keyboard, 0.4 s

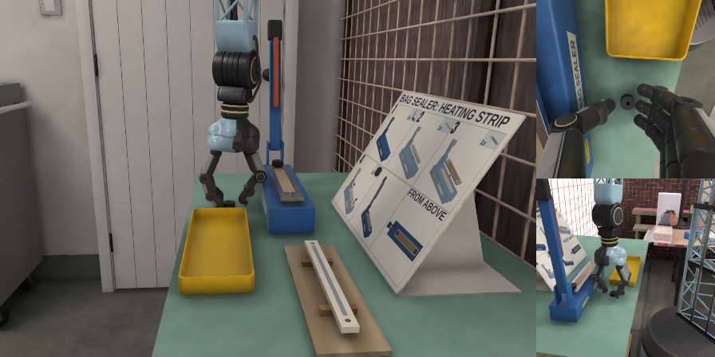R -78 301 947, -5 100 -1, -99 -5 -10, 33, tips 0 -29 175, 30 27 178, 0 27 178, -30 27 178. Camera 1094, 0 27 96, 100 -2 0

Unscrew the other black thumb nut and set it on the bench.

> d11 r72 w12 z6 thumb 0 -2 1 index 0 2 0 middle 0 1 0 ring 0 2 0
